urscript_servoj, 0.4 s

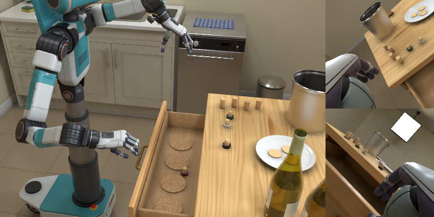R joints -11 32 46 108 -96 66 135, 415 -476 160, 51 17 -84, 80 27 54, 32, tips 15 24 122, 21 71 123, 4 71 123, -12 71 119, -28 73 108. L joints 105 15 -78 98 68 -98 79, 516 -60 384, 0 0 -100, -100 0 0, 93, tips 15 10 122, 21 -103 119, 4 -105 123, -13 -106 119, -28 -102 98. Torso joints 454. Camera 679 -1403 940, -14 84 -53, 99 17 1
servoj([-0.1854, 0.5608, 0.8112, 1.8853, -1.6672, 1.1574, 2.3533]) # right
rq_move(168) # right
set_thumb([0.015, 0.024, 0.122]) # right
set_index([0.021, 0.071, 0.123]) # right
set_middle([0.004, 0.071, 0.123]) # right
set_ring([-0.012, 0.071, 0.119]) # right
set_little([-0.028, 0.073, 0.108]) # right
servoj([1.8410, 0.2694, -1.3690, 1.7103, 1.1901, -1.7040, 1.3744]) # left
rq_move(0) # left
set_thumb([0.015, 0.010, 0.122]) # left
set_index([0.021, -0.103, 0.119]) # left
set_middle([0.004, -0.105, 0.123]) # left
set_ring([-0.013, -0.106, 0.119]) # left
set_little([-0.028, -0.102, 0.098]) # left
set_torso([0.454])

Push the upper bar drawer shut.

servoj([-0.1854, 0.4046, 0.8457, 1.6883, -1.5278, 1.1670, 1.9713]) # right
set_little([-0.027, 0.073, 0.108]) # right
servoj([1.8405, 0.2699, -1.3696, 1.7125, 1.1885, -1.7035, 1.3763]) # left
